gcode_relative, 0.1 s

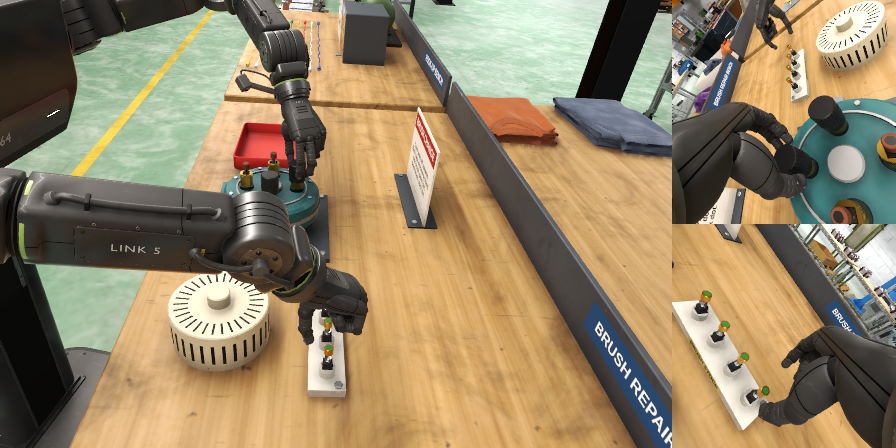R 675 -217 974, 0 0 -100, 81 58 0, 30, tips 13 10 105, 12 69 105, 5 37 62, -9 33 56, -18 33 50. L 541 121 1014, -1 2 -100, -64 77 2, 36, tips 13 -15 104, 20 -63 105, 5 -64 105, -9 -34 55, -18 -33 48. Base. Camera 732 -655 1435, -12 82 -56, 98 19 7

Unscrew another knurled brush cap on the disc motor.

T1 G91 G1 X0.0 Y0.0 Z0.0 A0.0 B0.0 C0.0 S30.8
T2 G91 G1 X0.6 Y0.4 Z-0.1 A0.1 B-0.2 C-11.8 S34.5
T2 M100 (thumb) 0.0 -1.1 0.0
T2 M100 (index) -0.4 1.5 0.0
T2 M100 (middle) 0.0 1.3 -0.2
T2 M100 (little) 0.5 0.5 1.1
